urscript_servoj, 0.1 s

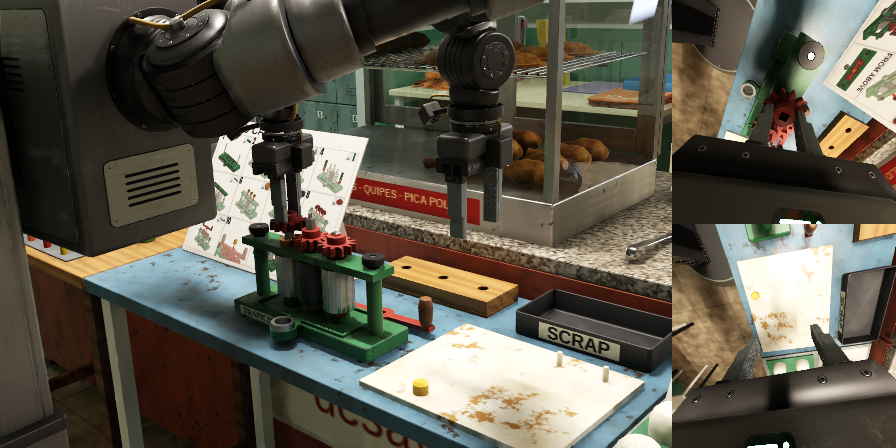R joints 121 53 -121 129 -74 10 70, 413 -353 241, 0 0 -100, 100 3 0, 71. L joints 105 0 -108 110 -68 8 122, 418 8 192, 0 0 -100, 98 21 0, 29. Torso joints 802. Base. Camera -442 -908 557, 69 65 -30, 67 -74 -5
servoj([2.1131, 0.9290, -2.1172, 2.2512, -1.2998, 0.1793, 1.2297]) # right
rq_move(90) # right
servoj([1.8395, -0.0003, -1.8860, 1.9235, -1.1821, 0.1435, 2.1218]) # left
rq_move(188) # left
set_torso([0.802])
set_base([0.000, 0.000, 0.0000])

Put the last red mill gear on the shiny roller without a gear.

servoj([1.8248, -0.0043, -1.8948, 1.9204, -1.1789, 0.1269, 2.1204]) # left
rq_move(254) # left
